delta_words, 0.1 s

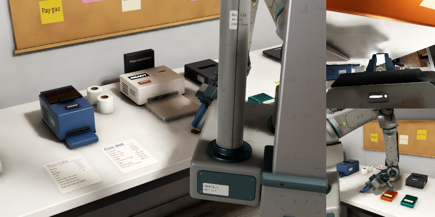R 99 637 1195, -52 64 -56, 74 1 -68, 23. Camera 1414, -1 44 90, 100 1 0

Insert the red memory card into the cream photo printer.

R left 1 up 25 away 3 tipaway 4 ccw 4 tipright 3 close 23
